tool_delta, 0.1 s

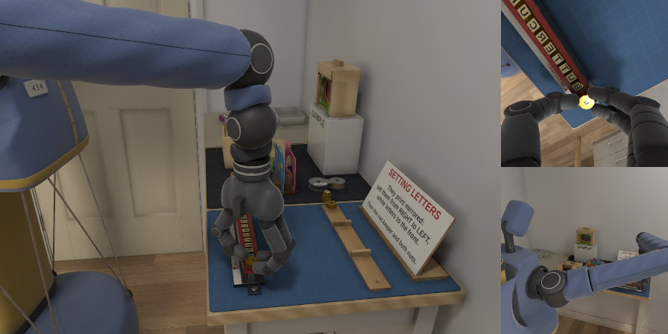R 3 443 556, 0 100 0, 87 0 -50, 14, tips 0 -19 158, 15 13 159, -15 22 160. Base. Camera 481, 0 41 91, 100 0 0

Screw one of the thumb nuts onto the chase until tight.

R496500501500500500512t500494500i500512500m500505500 B500500500
